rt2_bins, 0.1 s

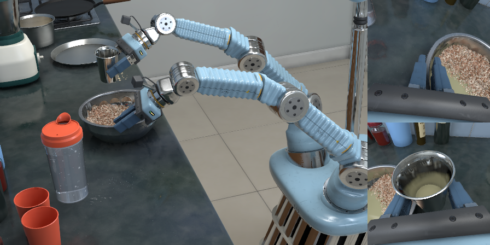R 757 -128 144, 88 17 -44, 25 -96 13, 65. L 768 136 81, 80 -21 -56, -15 -98 16, 15. Camera 937 1619 876, -20 -86 -48, -96 26 -6

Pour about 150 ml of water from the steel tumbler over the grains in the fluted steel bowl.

0 131 111 121 133 129 119 105 128 128 128 128 128 128 255
